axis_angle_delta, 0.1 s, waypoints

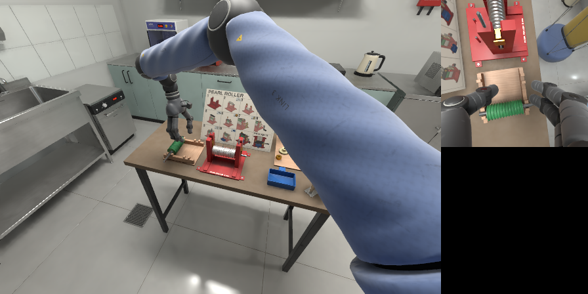R 841 206 155, -16 -17 -97, -90 43 7, 63, tips 0 -44 177, 15 42 178, -15 41 178. Base. Head 2 39. Camera 143 4 649, 77 3 -63, 4 -100 0

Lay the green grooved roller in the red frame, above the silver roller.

position: 0.9 1.2 -0.6; rotation: 0.14 -0.13 -0.98 14.8; gripper: 6.4; thumb: 0.0 0.0 0.0; index: 0.0 0.0 0.0; middle: 0.0 0.0 0.0
base: 0.0 0.0 0.0
head: -0.6 0.1
